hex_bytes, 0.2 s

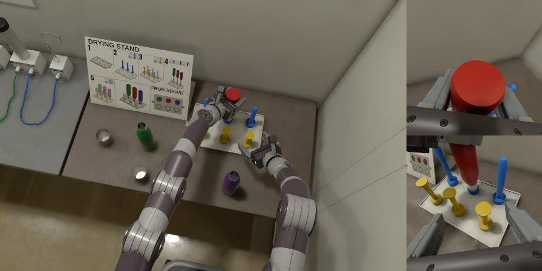R 209 1234 469, -35 57 74, 90 0 43, 94. L 143 1193 634, 58 47 67, 76 1 -65, 60. Base. Camera 2193, 2 93 37, 100 -2 0

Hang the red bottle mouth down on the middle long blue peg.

8008008008008008000007FB8008078008008003D0800800800
